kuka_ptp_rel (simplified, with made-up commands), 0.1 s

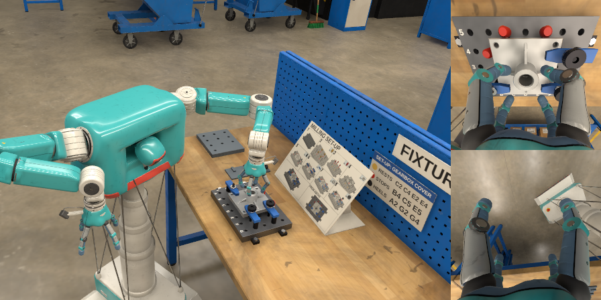R joints 124 101 -124 139 -78 73 133, 289 -360 166, -1 0 -100, -17 98 0, 126, tips 0 -73 123, 72 0 123, 0 72 123, -72 0 123. L joints 75 57 -66 105 -91 91 81, 455 227 122, 0 0 -100, 95 32 0, 66, tips 0 40 123, 39 0 123, 0 -40 123, -39 0 123. Torso joints 448. Base. Camera 1128 -864 1079, -51 68 -53, 77 63 6

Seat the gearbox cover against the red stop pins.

L: PTP_REL {A1 -0.13, A2 -0.06, A3 -0.10, A4 0.01, A5 -0.16, A6 -0.15, A7 0.03}
L: GRIP(65.4)
L: SET_index({index_x -0.9, index_y 0.0, index_z 0.4})
L: SET_middle({middle_x 0.0, middle_y 1.0, middle_z 0.0})
L: SET_ring({ring_x 1.6, ring_y 0.0, ring_z -0.8})
